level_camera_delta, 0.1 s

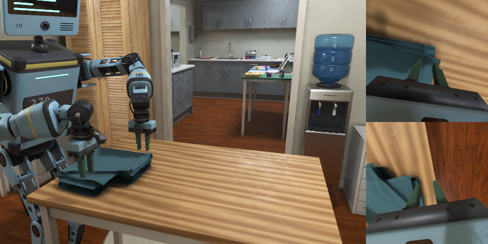R -329 424 884, -1 100 0, -33 0 -94, 31. L -179 453 1180, 0 100 1, 94 0 -33, 30. Base. Camera 551, 0 28 96, 100 1 0

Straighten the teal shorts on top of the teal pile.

R500500500500500500500 L505506499500500500500 B500500500
